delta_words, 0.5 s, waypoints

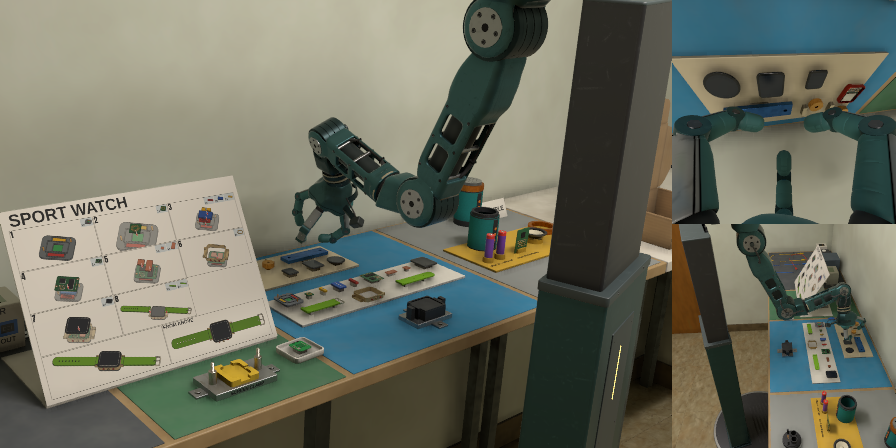R -35 617 1743, -44 87 21, -89 -39 -23, 50, tips 0 -33 138, 29 17 137, -29 17 137. Base. Camera 694, 1 32 95, 100 -5 0

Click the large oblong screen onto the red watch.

R right 12 down 21 near 10 tipaway 2 ccw 39 tipright 21 open 1t500500501i500500500m500500500
